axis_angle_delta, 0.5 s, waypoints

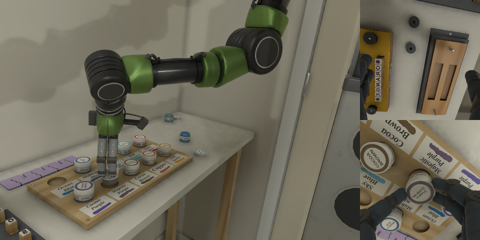R 365 122 64, 1 2 -100, -64 76 1, 33, tips 0 -26 144, 12 24 146, -12 24 147. L 409 640 118, -7 -8 -99, -100 -5 7, 126, tips 0 75 145, 12 -74 147, -12 -74 147. Base. Camera -63 523 378, 49 -81 -31, -84 -54 8

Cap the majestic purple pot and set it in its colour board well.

right position: 0.1 0.0 -1.8; rotation: 0.42 -0.91 0.01 2.2; gripper: 1.9; thumb: 0.0 0.1 0.0; index: 0.0 -0.1 0.0; middle: 0.0 -0.1 0.0
left position: 0.0 0.0 0.0
base: 0.0 0.0 0.0
